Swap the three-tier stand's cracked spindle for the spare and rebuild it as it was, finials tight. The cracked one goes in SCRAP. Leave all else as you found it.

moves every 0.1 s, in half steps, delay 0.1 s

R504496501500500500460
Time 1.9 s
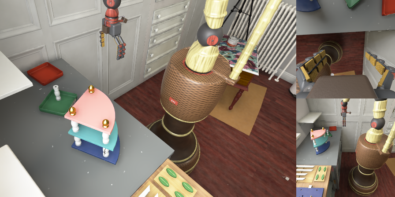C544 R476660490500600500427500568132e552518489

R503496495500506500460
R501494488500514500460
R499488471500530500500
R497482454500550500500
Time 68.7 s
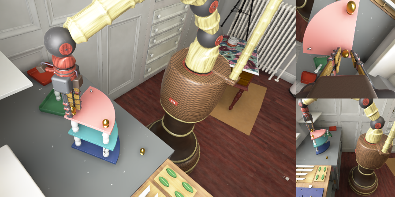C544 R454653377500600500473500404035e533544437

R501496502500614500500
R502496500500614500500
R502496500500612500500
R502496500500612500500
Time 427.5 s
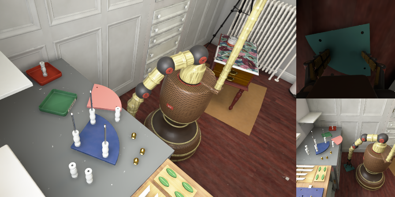C544 R509905495500600500449500414111e529733503

R490502518500518500500
R496500509
hold
hold
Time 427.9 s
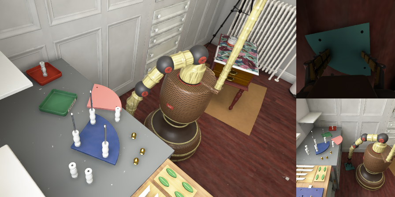C544 R506905499501600500438500422111e528733506

hold
R498500510500508500500
R493500519500516500500
R488500532500528500500
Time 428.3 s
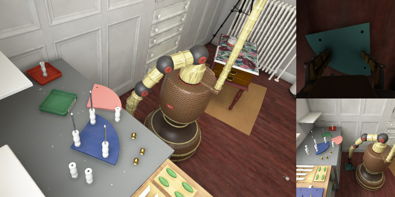C544 R506905500500600500435500424111e528733507

R484500541500538500500
R480500549500544500500
R480500549502544500500
R482500549502544500500
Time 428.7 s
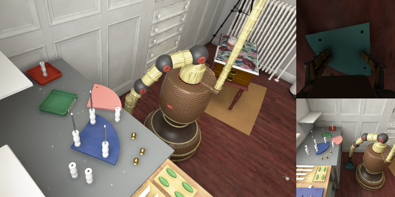C544 R502905508501600500418500443111e526734513

R482500551500544500500
R484500552500546500500
R485500552500546500500
R489500553502544500500
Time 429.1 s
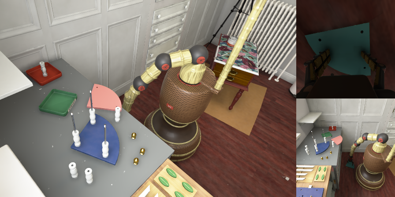C544 R498905518500600500404500470110e525734520

R491500553502544500500
R495500554500546500500
R497500555500546500500
R497500555500546500500
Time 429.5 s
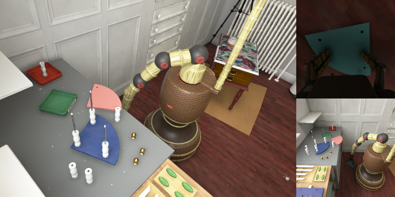C544 R496905527500600500400500497111e524734528

R499500555502544500500
R499500555502546500500
R501500556500546500500
R502500554500546500500
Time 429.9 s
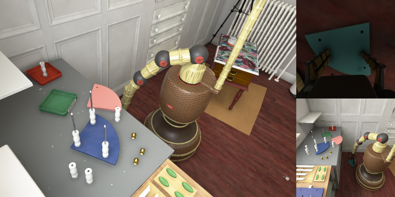C544 R496905537500600500404500527111e525735536

R505500555502544500500
R508500553502544500500
R510500554500546500500
R512500554500546500500
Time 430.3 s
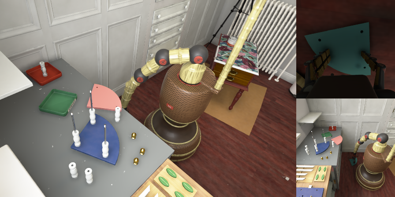C544 R496905549500600500418500558111e525735543

R514500555502546500500
R516500553502544500500
R514500553500546500500
R516500553500546500500
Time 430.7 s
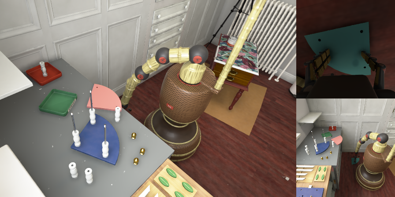C544 R498905559500600500440500580111e527735551

R518500552502546500500
R520500552502544500500
R520500552500544500500
R521500550500544500500
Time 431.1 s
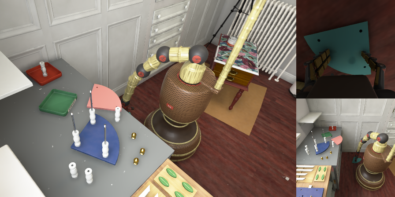C544 R501905570500600500467500594111e529735559

R523500549500544500500
R525500549502544500500
R525500549502546500500
R525500549500546500500
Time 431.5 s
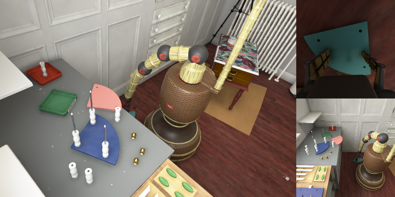C544 R505905579500600500497500600111e532735566

R525500549500546500500
R528500548500544500500
R531500544502544500500
R532500545502544500500
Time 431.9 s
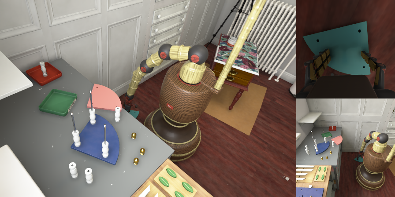C544 R510905589500600500528500596110e536735573

R532500545500544500500
R532502545500546500500
R532502545500546500500
R533500543502542500500
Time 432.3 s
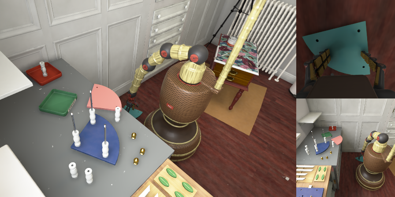C544 R516905598500600500556500583111e540735580

R530500538502538500500
R522500528500530500500
R514500518500520498500
R508500508
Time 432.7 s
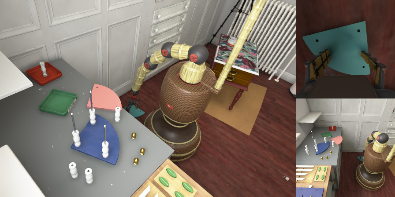C544 R520905604500600500574501567110e544735585

hold
Re512510493
hold
hold
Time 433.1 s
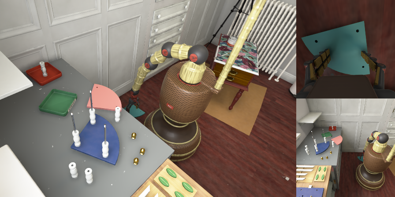C544 R521905605500600500575500566111e545735586

hold
R502500499500506500500
R502500499500512500500
R504502499500514500500
R505502497500514500500
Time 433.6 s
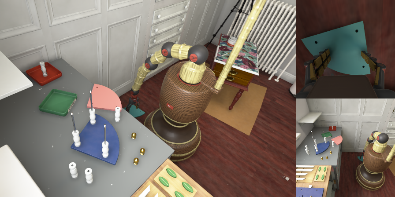C544 R521905605500600500577500564110e545736585

hold
hold
hold
B500497500
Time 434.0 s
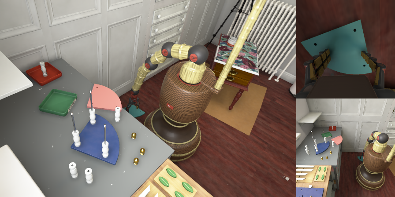C544 R521905605500600500581500559111e545736585

B500488500
B500475500
B500463500
B500453501
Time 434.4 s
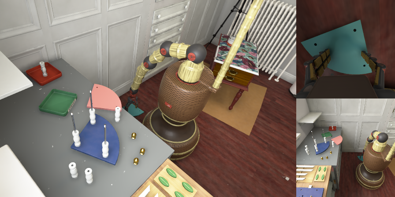C544 R516905610500600500581500558111e542736588

B500447501
B500445501
B500448500
B500454500
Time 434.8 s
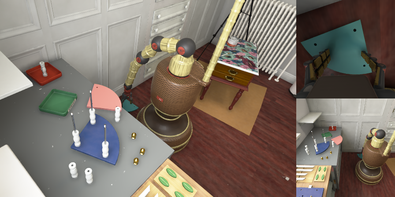C544 R501905623500600500581500558111e527735602

B500464500
B500476500
hold
hold
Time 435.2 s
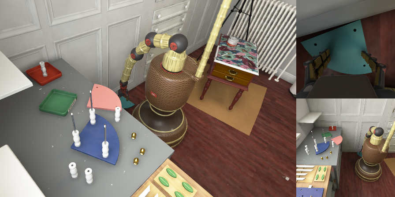C544 R492905632500600500581500558111e516735612

R498500501
hold
hold
R500490500
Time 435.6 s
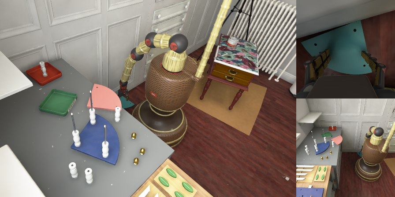C544 R492905632500600500581500558111e516735613

R502478499
R503458497
R505444495
R508440494
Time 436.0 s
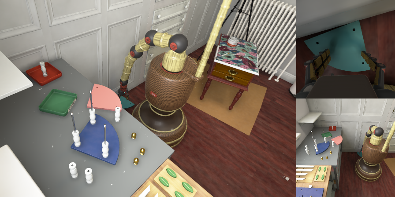C544 R492900632500600500581500558110e514731614

R510448492
R508462494
R503474497
R502486499
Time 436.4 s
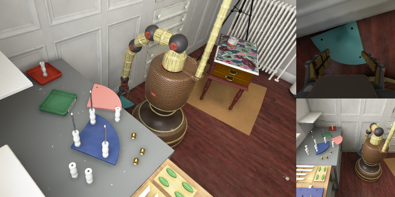C544 R494891631500600500581500558110e510719617

hold
hold
hold
hold
